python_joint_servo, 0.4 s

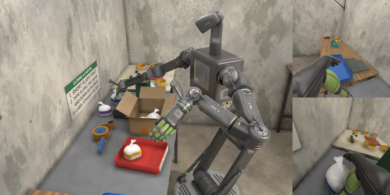R joints 38 51 -43 42 12 -66 134, 464 -723 59, 36 -34 -87, -52 -85 12, 96, tips 15 -25 116, 21 119 116, 4 120 117, -12 120 114, -28 115 94. L joints 36 63 -26 135 23 -88 117, 500 301 367, 68 -31 -67, -52 -84 -13, 96, tips 15 12 123, 21 -106 124, 4 -106 125, -13 -107 122, -28 -104 102. Torso joints 472. Base. Camera 792 1128 959, -27 -85 -45, -94 33 -5
right.servo_j([0.671, 0.898, -0.746, 0.739, 0.213, -1.144, 2.338])
right.gripper.move(0.096)
right.move_thumb(0.015, -0.025, 0.116)
right.move_index(0.021, 0.119, 0.116)
right.move_middle(0.004, 0.120, 0.117)
right.move_ring(-0.012, 0.120, 0.114)
right.move_little(-0.028, 0.115, 0.094)
left.servo_j([0.622, 1.097, -0.459, 2.359, 0.403, -1.540, 2.046])
left.gripper.move(0.096)
left.move_thumb(0.015, 0.012, 0.123)
left.move_index(0.021, -0.106, 0.124)
left.move_middle(0.004, -0.106, 0.125)
left.move_ring(-0.013, -0.107, 0.122)
left.move_little(-0.028, -0.104, 0.102)
torso.move(0.472)
base.move(0.000, 0.000, 0.000)

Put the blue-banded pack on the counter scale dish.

right.servo_j([0.687, 0.842, -0.753, 0.629, 0.182, -1.076, 2.351])
right.move_thumb(0.015, -0.025, 0.115)
right.move_little(-0.028, 0.117, 0.093)
left.servo_j([0.621, 1.098, -0.458, 2.360, 0.403, -1.540, 2.046])
